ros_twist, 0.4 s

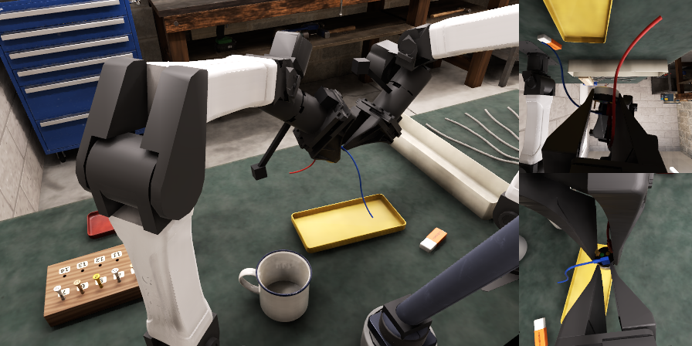R 299 -76 974, -10 72 -68, 97 23 10, 13. L 297 -48 961, 0 -79 -62, 98 -13 16, 29. Camera -207 270 1365, 75 -26 -61, -36 -93 -4

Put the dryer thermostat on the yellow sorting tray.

right_twist: {linear: {x: 0.022, y: -0.109, z: 0.025}, angular: {x: -0.06, y: -0.18, z: 0.12}}
right_gripper: {position: 0.021}
left_twist: {linear: {x: -0.018, y: -0.019, z: -0.017}, angular: {x: 0.03, y: 0.04, z: -0.01}}
left_gripper: {position: 0.019}
